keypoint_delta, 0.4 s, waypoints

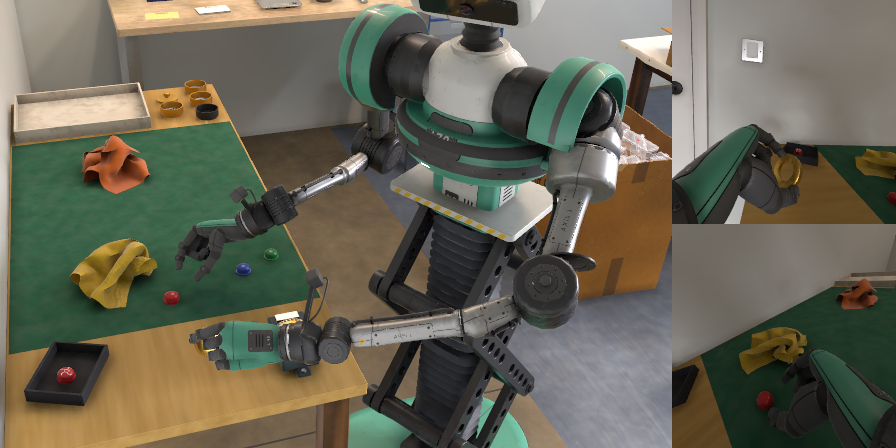R -271 929 1307, -48 69 -54, -75 0 66, 24, tips 15 19 124, 15 74 125, 7 43 74, -10 40 66, -22 39 59. L -190 876 1030, -66 57 49, 75 46 48, 26, tips 14 -19 124, 14 -75 125, 6 -45 62, -10 -43 56, -22 -42 51. Base. Camera 983, 1 53 85, 100 -2 0

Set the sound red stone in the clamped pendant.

R470536472504501496497501502t500500500i500499500m500500500r500500500l500500500 L500500500489493493511507507t501481496i502519496m500500500r500501500l501501501 B500500500
